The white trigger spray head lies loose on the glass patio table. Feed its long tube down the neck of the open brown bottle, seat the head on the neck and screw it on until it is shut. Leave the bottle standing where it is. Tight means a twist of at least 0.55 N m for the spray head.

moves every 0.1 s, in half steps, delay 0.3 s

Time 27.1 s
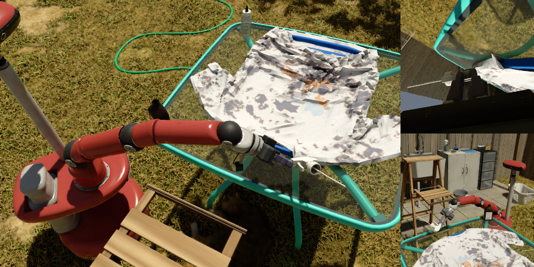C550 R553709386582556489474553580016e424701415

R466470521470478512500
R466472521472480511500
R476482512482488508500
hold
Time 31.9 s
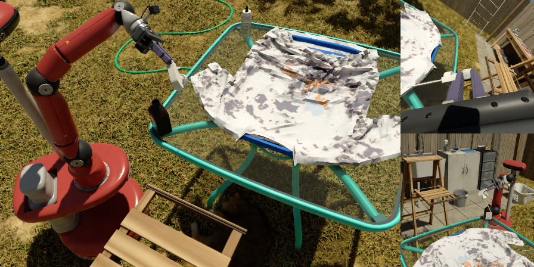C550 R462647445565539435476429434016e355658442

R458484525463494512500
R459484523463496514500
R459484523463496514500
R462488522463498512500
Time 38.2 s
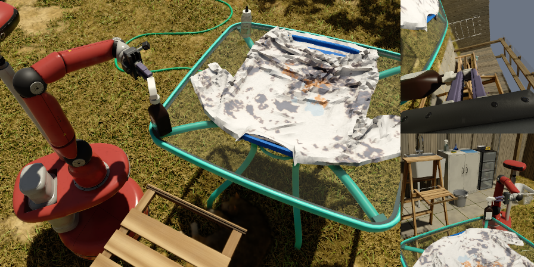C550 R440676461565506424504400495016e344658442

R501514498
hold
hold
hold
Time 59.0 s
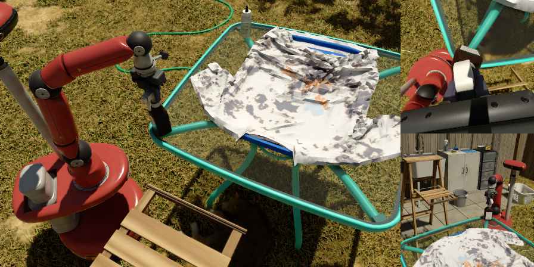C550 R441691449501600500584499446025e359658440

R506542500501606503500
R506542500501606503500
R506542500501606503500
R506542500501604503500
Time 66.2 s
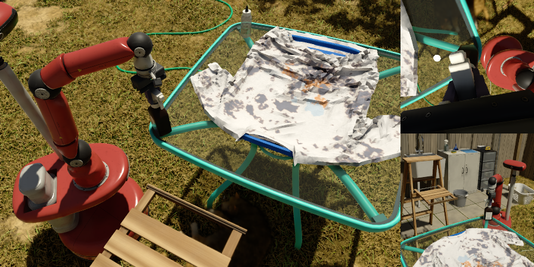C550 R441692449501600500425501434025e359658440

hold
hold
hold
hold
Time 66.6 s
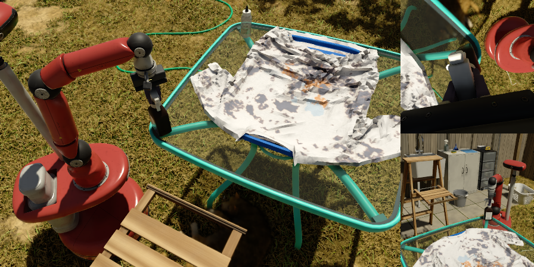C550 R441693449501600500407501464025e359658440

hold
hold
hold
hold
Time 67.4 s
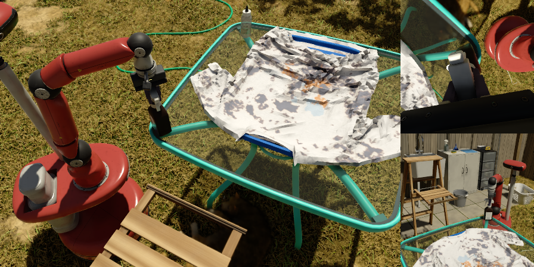C550 R441693449501600500406501465025e359658440

hold
hold
hold
hold
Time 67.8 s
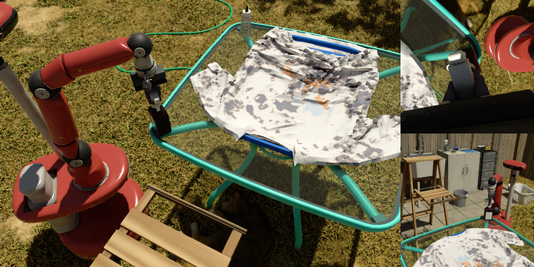C550 R441693449501600500406501465025e359658440

hold
hold
hold
hold
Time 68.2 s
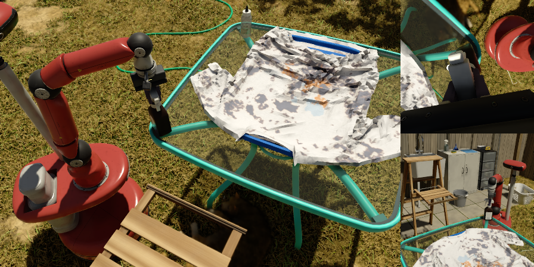C550 R441693449501600500406501465025e359658440

hold
hold
hold
hold
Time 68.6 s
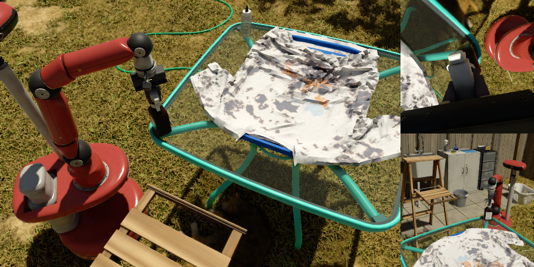C550 R441693449501600500406501465025e359658440

hold
hold
hold
hold
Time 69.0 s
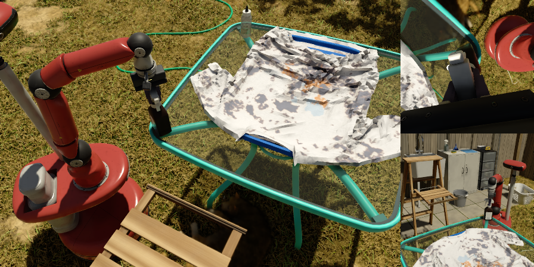C550 R441693449501600500406501465025e359658440

hold
hold
hold
hold
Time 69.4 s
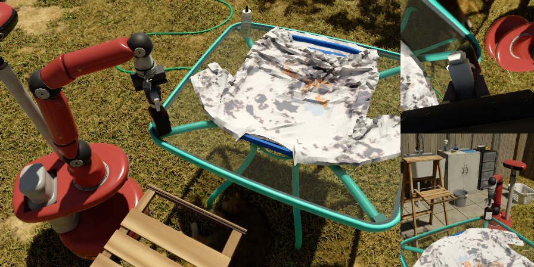C550 R441693449501600500406501465025e359658440

hold
hold
hold
hold
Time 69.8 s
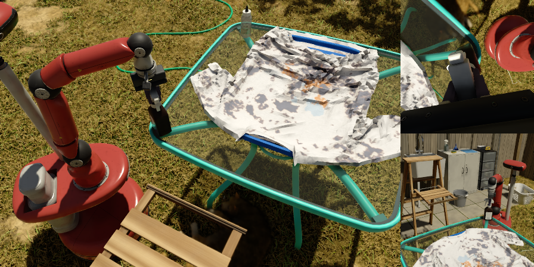C550 R441693449501600500406501466025e359658440

hold
hold
hold
R502524501
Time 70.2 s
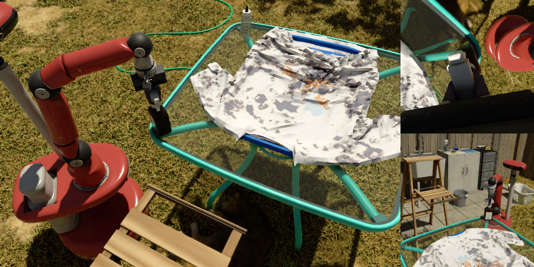C550 R441693449501600500406501466025e359658440

R498504499501504503535
R498500499
R496500499
hold
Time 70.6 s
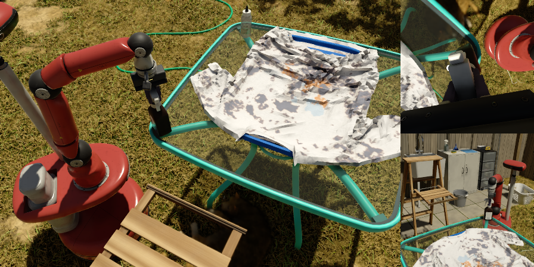C550 R441693449500600499406500466025e359658440

hold
hold
R499500497
hold
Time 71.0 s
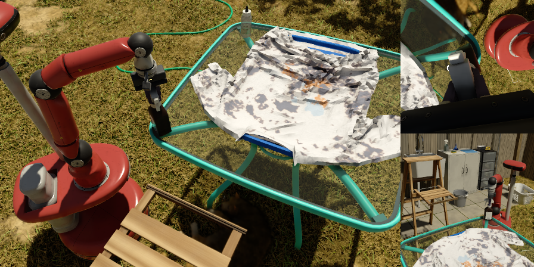C550 R441693449500600500406500467031e358658439

R499496497501500498507
R499480497
R501458498500500494512
R501432498502500490500
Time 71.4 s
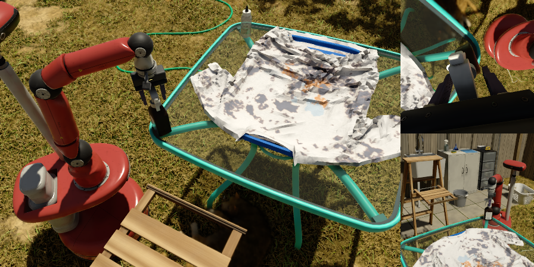C550 R441692449500600500406500467066e358658439

R494414498501500485508
R476410495503500480500
R461418496503500475503
R457436494503500475500
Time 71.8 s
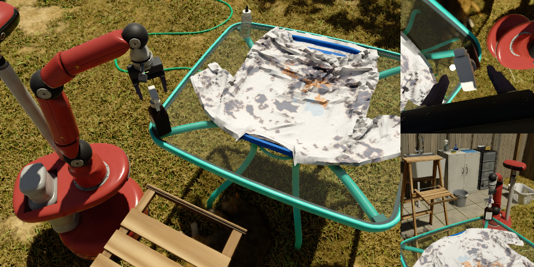C550 R441682449505600501406505467085e359658440

R468456494501500481500
R482478495502500490500
hold
hold
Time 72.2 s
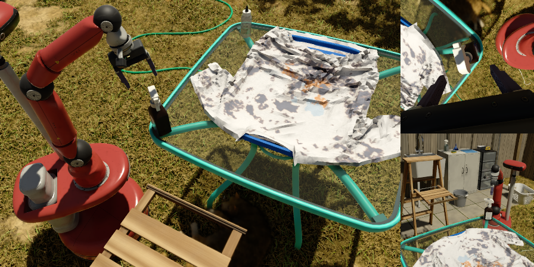C550 R435668448520598502407519467090e352658438

hold
hold
hold
hold
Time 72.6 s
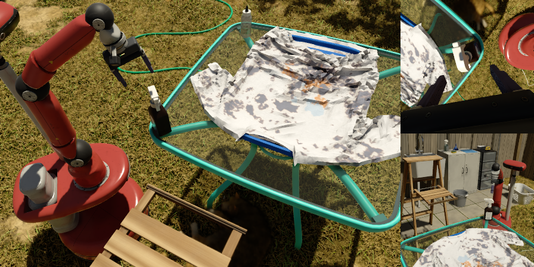C550 R433665448524597503408524468090e348658437

hold
hold
hold
hold
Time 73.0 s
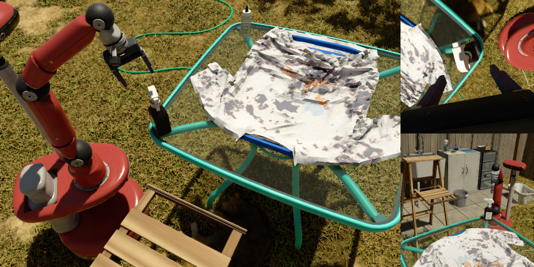C550 R433665448524597503408524468090e348658437

hold
hold
hold
hold
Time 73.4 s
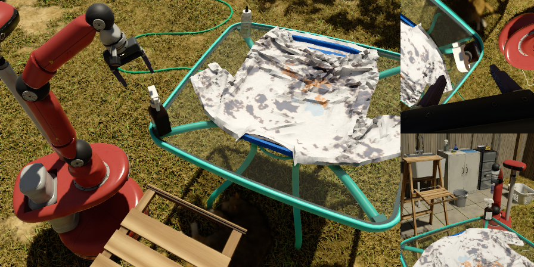C550 R433665448524597503408524468090e348658437

hold
hold
hold
hold
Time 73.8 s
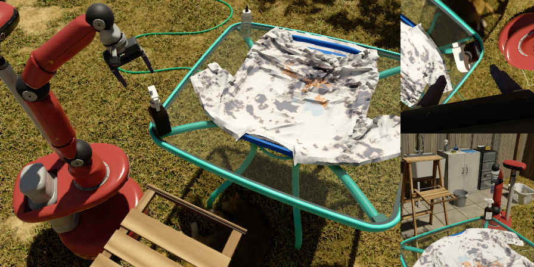C550 R433665448524597503408524468090e348658437

hold
hold
hold
hold
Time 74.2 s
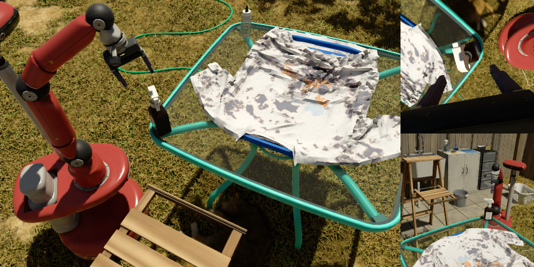C550 R433665448524597503408524468090e348658437

done
